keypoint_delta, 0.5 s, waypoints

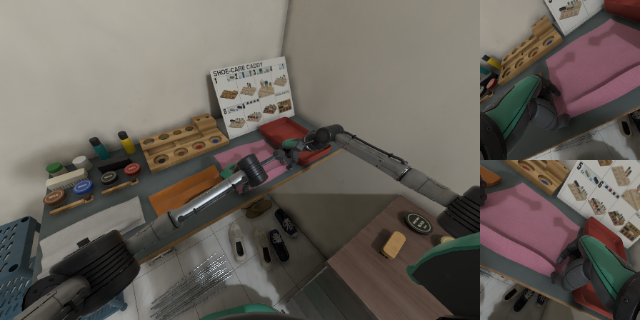R 181 501 501, -9 99 -6, -54 0 84, 12, tips 16 25 123, 16 61 124, 7 44 65, -9 41 58, -21 40 53. L 6 501 392, 9 99 6, 54 0 -84, 27, tips 15 -22 124, 14 -83 125, 7 -43 74, -10 -40 66, -21 -39 60. Base. Head -12 42. Camera 515, 1 69 72, 100 -1 0

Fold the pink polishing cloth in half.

R499500502503499496498499504t499495501i500496502m499500509r500500508l500499507 L500500502498500502503501494t500496500i500501500m500500499r500499500l500500500 B500500500 E500500
